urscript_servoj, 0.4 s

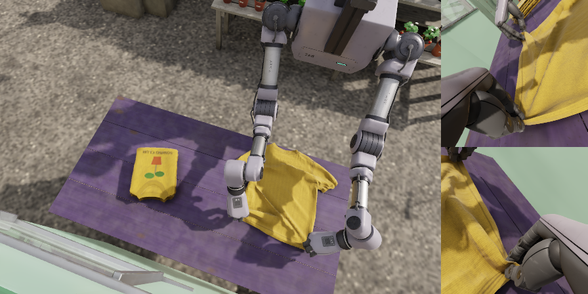R joints 38 -11 70 7 -73 -24, 674 -129 30, 2 2 -100, 88 47 3, 0, tips 15 39 123, 21 52 126, 5 53 127, -11 47 121, -28 48 110. L joints 53 1 47 42 -78 -78, 702 153 29, 20 -10 -97, -28 95 -16, 0, tips 14 -39 126, 21 -50 126, 5 -49 126, -11 -47 121, -28 -49 109. Torso joints 391. Base. Camera 909 -146 1138, -39 -13 -91, -33 94 1
servoj([0.6713, -0.1861, 1.2237, 0.1208, -1.2824, -0.4202]) # right
rq_move(255) # right
set_thumb([0.015, 0.039, 0.123]) # right
set_index([0.021, 0.052, 0.126]) # right
set_middle([0.005, 0.053, 0.127]) # right
set_ring([-0.011, 0.047, 0.121]) # right
set_little([-0.028, 0.048, 0.110]) # right
servoj([0.9172, 0.0111, 0.8130, 0.7378, -1.3553, -1.3530]) # left
rq_move(255) # left
set_thumb([0.014, -0.039, 0.126]) # left
set_index([0.021, -0.050, 0.126]) # left
set_middle([0.005, -0.049, 0.126]) # left
set_ring([-0.011, -0.047, 0.121]) # left
set_little([-0.028, -0.049, 0.109]) # left
set_torso([0.391])
set_base([0.000, 0.000, 0.0000])

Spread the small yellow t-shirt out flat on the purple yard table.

servoj([0.6485, -0.1971, 1.2232, 0.0148, -1.2339, -0.2721]) # right
set_thumb([0.021, 0.077, 0.102]) # right
set_index([0.019, 0.029, 0.114]) # right
set_middle([0.005, 0.039, 0.119]) # right
set_little([-0.029, 0.048, 0.110]) # right
servoj([0.9162, 0.0110, 0.8148, 0.7374, -1.3557, -1.3524]) # left
set_thumb([0.019, -0.070, 0.112]) # left
set_index([0.020, -0.035, 0.119]) # left
set_middle([0.005, -0.040, 0.122]) # left
set_ring([-0.010, -0.048, 0.121]) # left
set_base([0.000, 0.000, -0.0002])
